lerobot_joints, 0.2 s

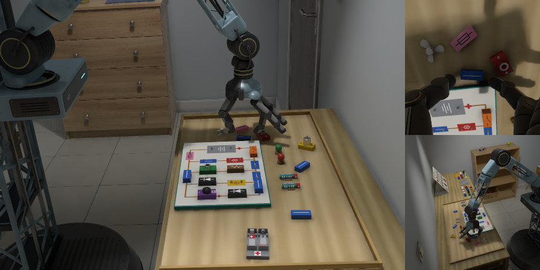R joints 9 43 12 106 -16 33 27, 707 10 58, 0 0 -100, 97 -23 0, 60, tips 0 -43 176, 30 125 157, 0 40 178, -30 124 157. Torso joints 488. Base. Camera 578 -1379 708, -1 90 -43, 100 -2 -6
{"j1.pos": 8.7, "j2.pos": 43.3, "j3.pos": 12.5, "j4.pos": 105.9, "j5.pos": -16.2, "j6.pos": 32.6, "j7.pos": 27.3, "grip.pos": 39, "thumb_x.pos": 0.0, "thumb_y.pos": -42.9, "thumb_z.pos": 176.1, "index_x.pos": 30.3, "index_y.pos": 124.6, "index_z.pos": 157.0, "middle_x.pos": 0.0, "middle_y.pos": 40.2, "middle_z.pos": 178.0, "ring_x.pos": -30.3, "ring_y.pos": 124.5, "ring_z.pos": 157.1, "t1.pos": 487.6, "forward.pos": 0.0, "left.pos": 0.0, "turn_left.pos": 0.0}

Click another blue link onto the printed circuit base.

{"j1.pos": 8.4, "j2.pos": 44.3, "j3.pos": 12.1, "j4.pos": 105.7, "j5.pos": -16.4, "j6.pos": 31.7, "j7.pos": 27.4, "grip.pos": 35, "thumb_x.pos": 0.0, "thumb_y.pos": -38.4, "thumb_z.pos": 176.1, "index_x.pos": 30.3, "index_y.pos": 124.6, "index_z.pos": 156.8, "middle_x.pos": 0.0, "middle_y.pos": 36.2, "middle_z.pos": 178.0, "ring_x.pos": -30.3, "ring_y.pos": 124.5, "ring_z.pos": 157.1, "t1.pos": 487.5, "forward.pos": 0.0, "left.pos": 0.0, "turn_left.pos": 0.0}
